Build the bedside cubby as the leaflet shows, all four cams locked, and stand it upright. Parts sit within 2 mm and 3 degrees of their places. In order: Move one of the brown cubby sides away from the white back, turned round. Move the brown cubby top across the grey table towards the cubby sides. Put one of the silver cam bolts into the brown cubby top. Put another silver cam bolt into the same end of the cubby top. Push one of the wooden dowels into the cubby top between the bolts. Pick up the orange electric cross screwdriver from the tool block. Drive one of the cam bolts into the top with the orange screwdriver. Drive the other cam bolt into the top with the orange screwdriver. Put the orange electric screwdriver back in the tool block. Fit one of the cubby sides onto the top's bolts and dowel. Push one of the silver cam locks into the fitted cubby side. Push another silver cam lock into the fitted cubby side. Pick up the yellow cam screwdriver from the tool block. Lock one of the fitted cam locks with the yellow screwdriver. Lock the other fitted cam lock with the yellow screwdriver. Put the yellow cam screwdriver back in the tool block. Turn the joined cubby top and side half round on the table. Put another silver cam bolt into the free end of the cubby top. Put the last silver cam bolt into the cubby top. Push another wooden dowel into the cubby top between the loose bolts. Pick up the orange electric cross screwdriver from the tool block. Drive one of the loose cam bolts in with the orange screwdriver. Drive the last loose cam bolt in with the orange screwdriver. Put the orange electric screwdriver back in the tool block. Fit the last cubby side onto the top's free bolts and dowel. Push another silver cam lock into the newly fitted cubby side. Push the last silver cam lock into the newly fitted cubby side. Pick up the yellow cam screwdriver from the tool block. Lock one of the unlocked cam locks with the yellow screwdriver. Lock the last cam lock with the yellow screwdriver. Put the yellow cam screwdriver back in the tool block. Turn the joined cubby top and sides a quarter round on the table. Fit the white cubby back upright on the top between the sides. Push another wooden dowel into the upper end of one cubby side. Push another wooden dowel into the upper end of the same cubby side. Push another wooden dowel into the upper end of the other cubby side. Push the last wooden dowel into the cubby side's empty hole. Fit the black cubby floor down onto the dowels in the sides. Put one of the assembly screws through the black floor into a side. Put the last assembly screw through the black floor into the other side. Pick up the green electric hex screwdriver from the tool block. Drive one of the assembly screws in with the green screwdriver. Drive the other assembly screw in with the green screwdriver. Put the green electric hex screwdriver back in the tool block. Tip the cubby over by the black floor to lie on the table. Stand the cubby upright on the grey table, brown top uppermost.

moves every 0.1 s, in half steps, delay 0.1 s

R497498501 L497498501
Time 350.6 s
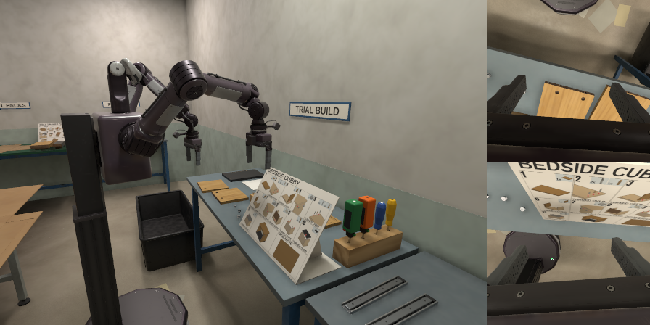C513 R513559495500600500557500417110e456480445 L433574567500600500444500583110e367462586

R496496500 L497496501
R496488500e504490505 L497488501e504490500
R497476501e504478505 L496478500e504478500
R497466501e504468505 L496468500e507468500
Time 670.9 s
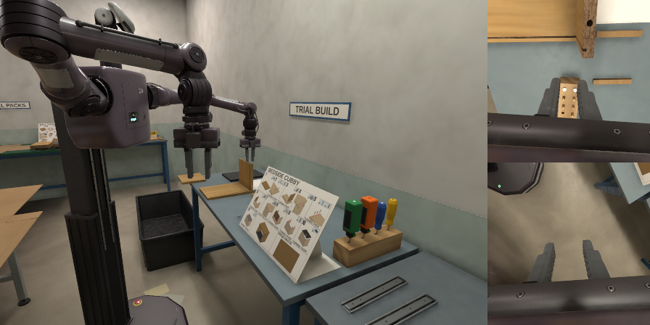C513 R468545410500600500600500490036e406465371 L509581599500600501595500530022e438490603

L520516403500512500500
L522522406500514500500
L521532408500516500500e543512441
L521542414500518500500
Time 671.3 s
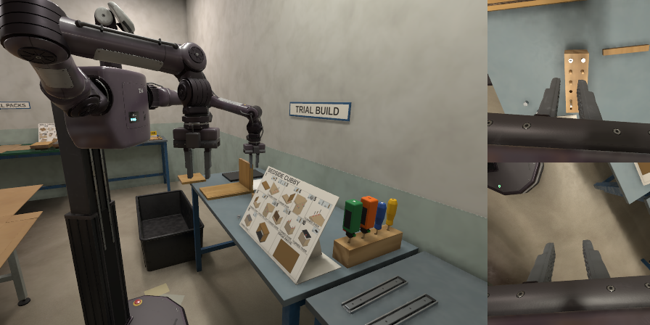C513 R468545410500600500600500490036e406465371 L514585577500600500598500521022e446493595

L522552421501520498500
L522560427499522497500
L521566435498522499500
L521570444500524500500
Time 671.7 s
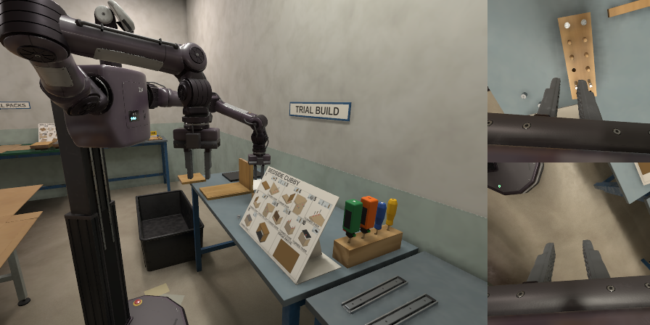C513 R468545410500600500600500490036e406464371 L520597559500600500600500506022e454498581

L518560457501520498500
L512542473501514498500
L502520488501508498500
L496504499
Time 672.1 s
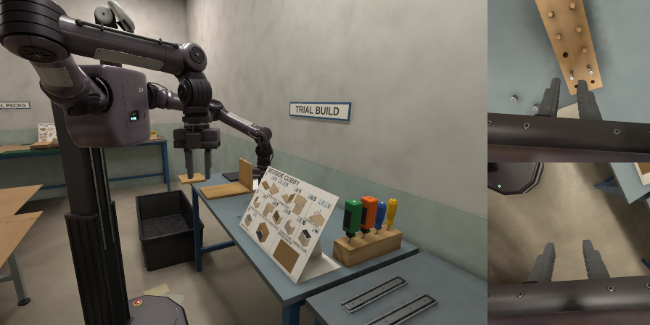C513 R468545410500600500600500490036e406464371 L524610549500600500600500491022e459506565

hold
hold
L497498501
hold
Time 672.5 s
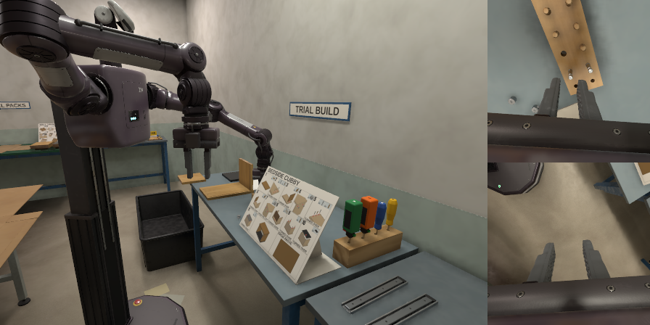C513 R468545410500600500600500490036e406464371 L524611549501600501599500490022e459507565

L497498503
L497498508497500501500
L497498508
L497498503
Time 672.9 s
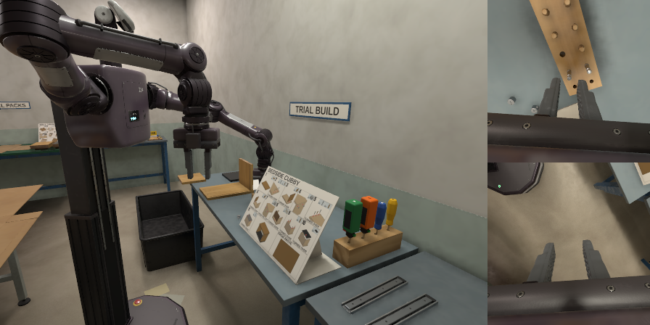C513 R468545410500600500600500490036e406464371 L525611550500600500599500490022e459507564

hold
L496498501
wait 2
L495498502
L494498504
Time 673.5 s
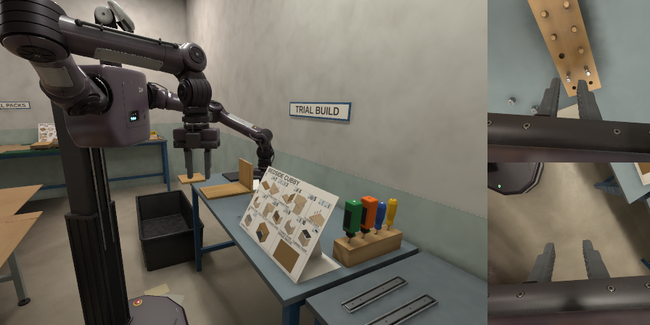C513 R468545410500600500600500490036e406464371 L525611550500600500599500490022e459508564

hold
L495498502
L495498502
hold
L496500501
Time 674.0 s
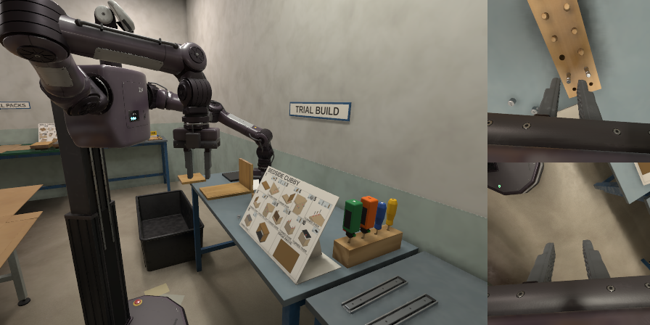C513 R468545410500600500600500490036e406464371 L525611550500600500599500490022e459508564

L494510500
L494520498502500501500
L496522499
L496520499
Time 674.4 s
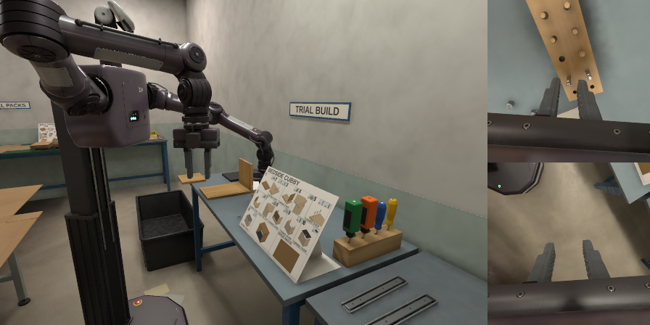C513 R468545410500600500600500490036e406464371 L525615550499600500599501490022e459509561

L493518502
L491518501
L493510502
hold
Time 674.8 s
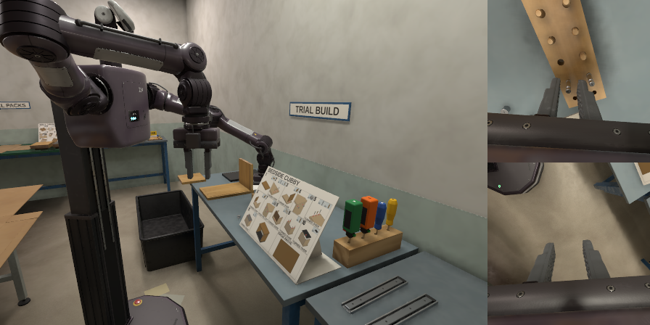C513 R468545410500600500600500490036e406464371 L525619550499600500599501490022e459514556

hold
L493498502500500500478
hold
hold
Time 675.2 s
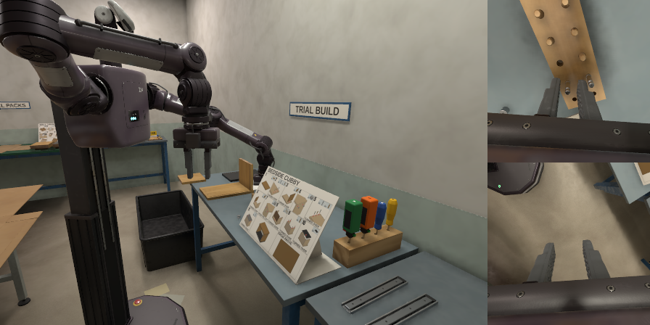C513 R468545410500600500600500490036e406464371 L525619550499600501599501490022e459514555

hold
hold
hold
hold
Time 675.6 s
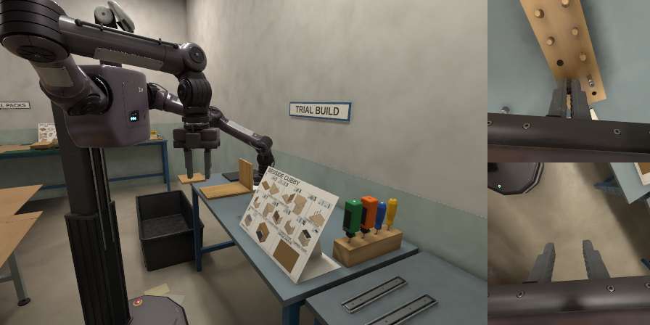C513 R468545410500600500600500490036e406464371 L525619550499600501599501490005e459515554

hold
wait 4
L491494501
hold
L490496503
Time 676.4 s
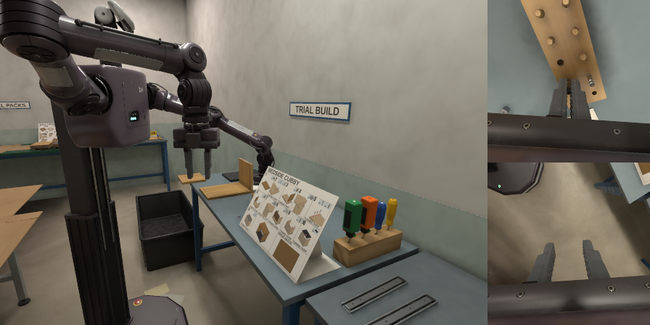C513 R468545410500600500600500490036e406464371 L525619550499600501600501490004e459514555

hold
hold
L493482502
L491466501
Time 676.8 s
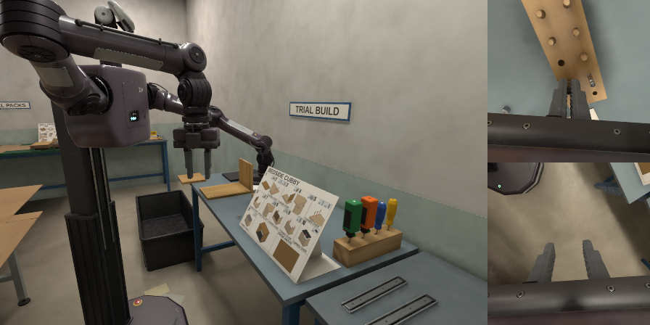C513 R468545410500600500600500490036e406464371 L525619550499600501599501490004e459514556

L485450505
L474446514
L448462532
L420486545
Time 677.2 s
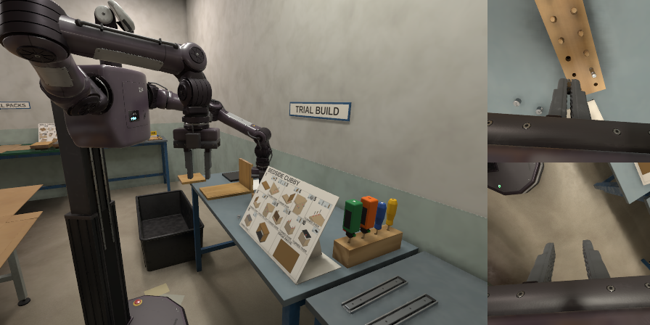C513 R468545410500600500600500490036e406464371 L521609552500600501600500490004e458506569

L407498551
L406498553
L406500553
L405500550
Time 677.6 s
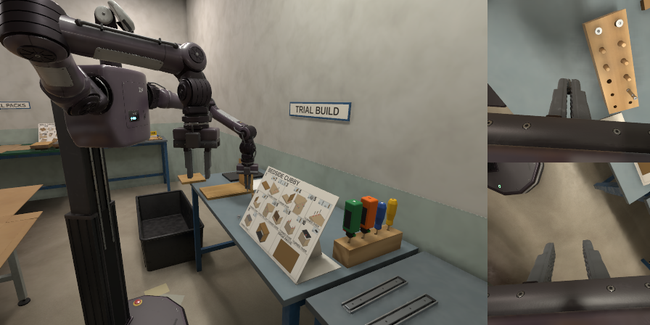C513 R468545410500600500600500490036e406464371 L502608564500600501600500490004e446502593

L404500552e434484565
L406500553e432482558
L406500553498500499500e428486552
L406504553
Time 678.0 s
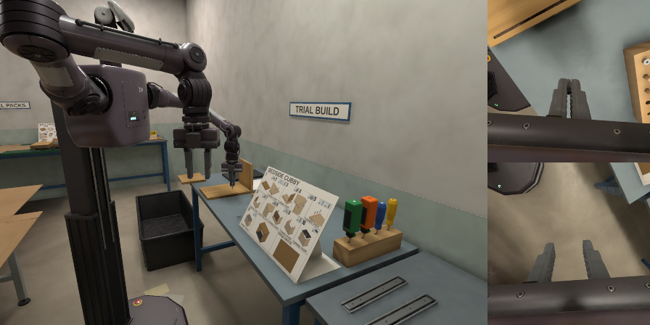C513 R468545410500600500600500490036e406464371 L481608576500600500599500490004e431499609

L406508553
L408514554
L411520553
L412524549
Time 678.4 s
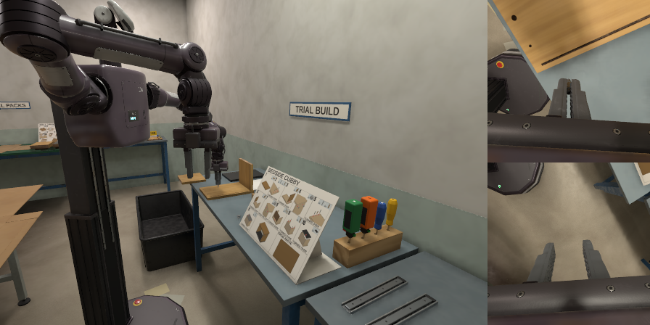C513 R468545410500600500600500490036e406464371 L461611588500600500600500490004e412496618

L425528541
L443530533
L468530518
L488530504
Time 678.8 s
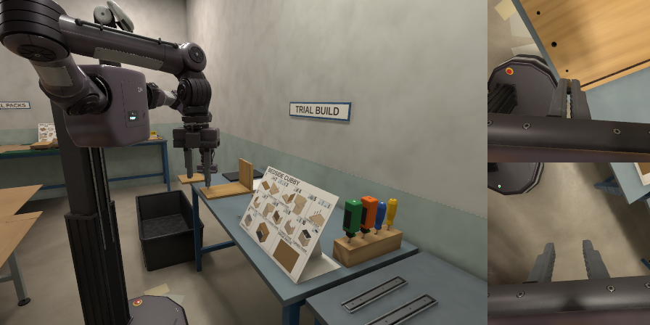C513 R468545410500600500600500490036e406464371 L446618596500600500600500490004e401494621

L498518499
hold
hold
hold
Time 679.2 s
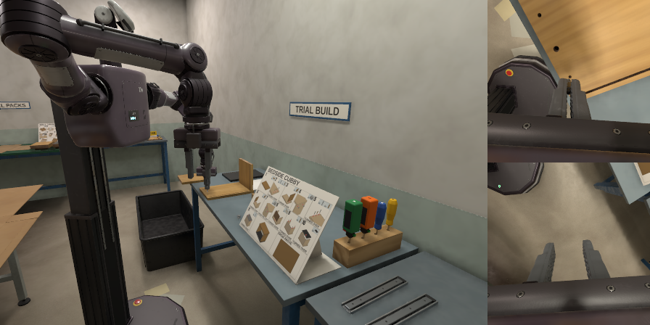C513 R468545410500600500600500490036e406464371 L446621597500600500599500490004e402495621

hold
hold
L503500497
L506500496
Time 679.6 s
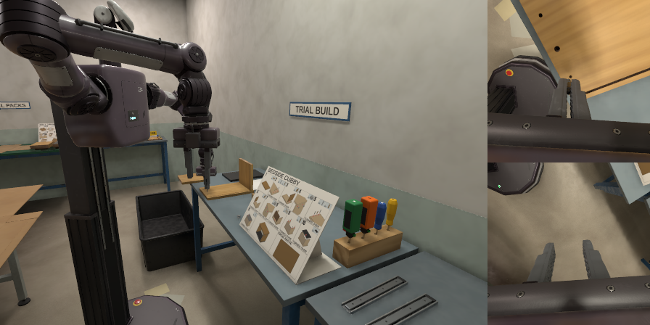C513 R468545410500600500600500490036e406464371 L446621597500600500600500490004e402495621

hold
hold
hold
L496506499
L496512499
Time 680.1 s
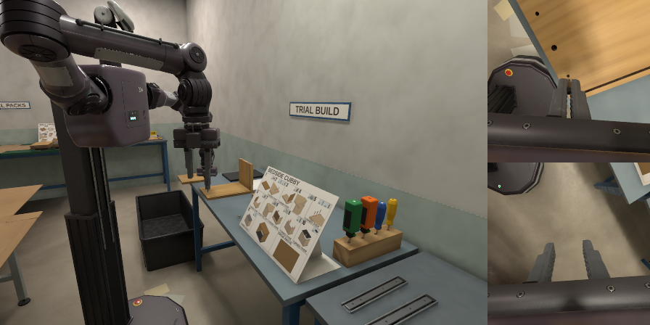C513 R468545410500600500600500490036e406464371 L447621596500600500600500490004e403495621

L496512499
L498510499
L499510497
L496508499
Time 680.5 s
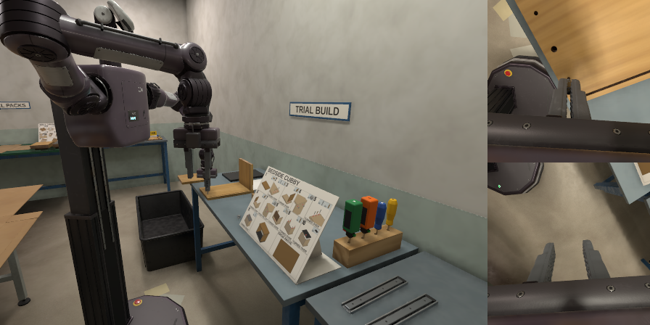C513 R468545410500600500600500490036e406464371 L447624596500600500600500490004e405496620

L496506499
L498506499500502500500
L498504499499514502500
L498504499500530500500
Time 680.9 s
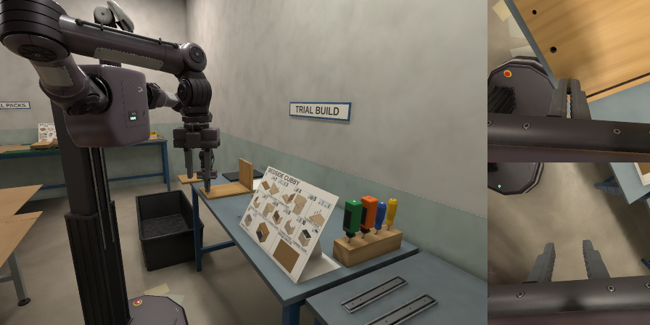C513 R468545410500600500600500490036e406464371 L446625596500600500599500489004e406497620

L497504501500550500500
L497504501500564500500
L496504501500568500500
L496504501500568500500
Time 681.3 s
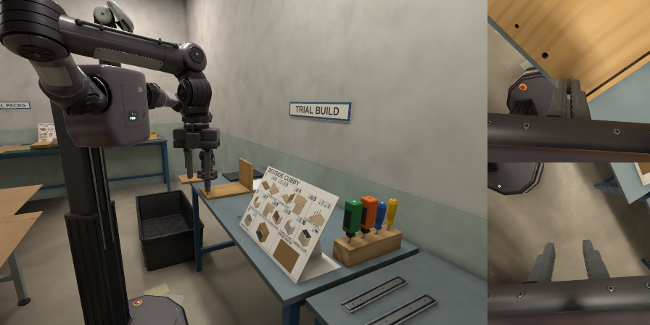C513 R468545410500600500600500490036e406464371 L447625596500600500590500456004e406497620

L496504501500558500500
L496504501500540500500
L495504502499522502500
hold
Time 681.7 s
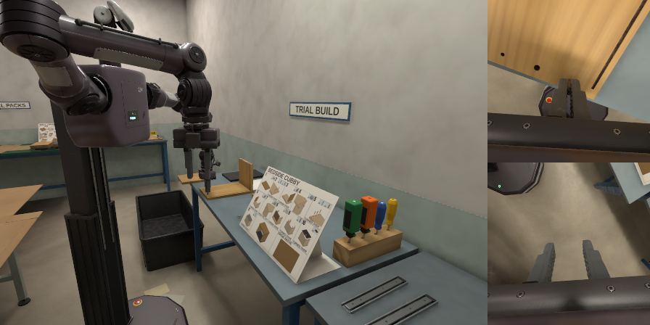C513 R468545410500600500600500490036e406464371 L447625596500600500565500424004e406497620

hold
L495502502
L495500502502500501518
hold
hold
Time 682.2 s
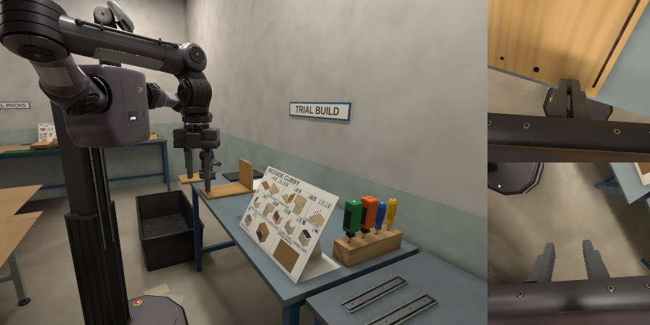C513 R468545410500600500600500490036e406464371 L447625596500600500563500422004e406497620

hold
hold
hold
L501496498
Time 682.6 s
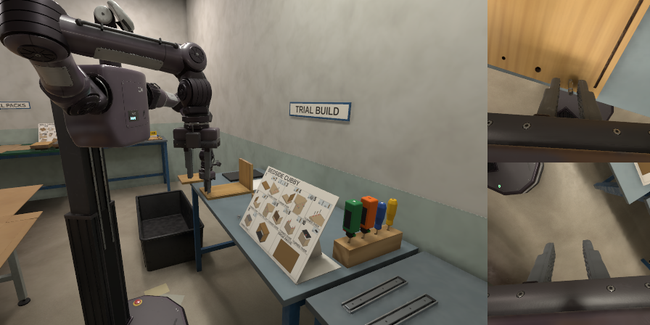C513 R468545410500600500600500490036e406464371 L446625596499600500563501422022e406497620

L499484497
L499470497
L498464499
L498466499
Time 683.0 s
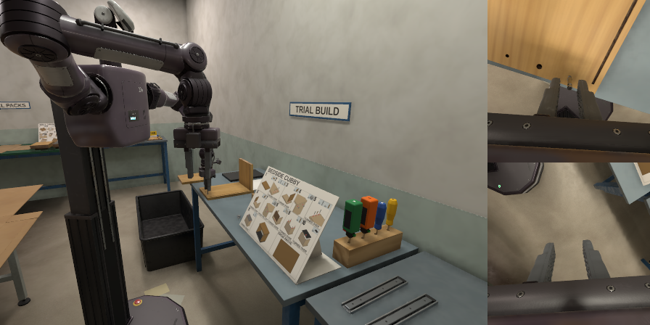C513 R468545410500600500600500490036e406464371 L446621596499600500563500422022e404496621

L498480499
hold
hold
hold
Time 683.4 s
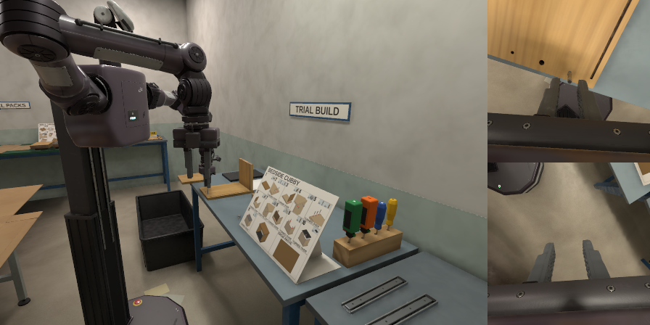C513 R468545410500600500600500490036e406464371 L446618596499600500563501422022e401494621

hold
B500502503
B501509511
B501520522
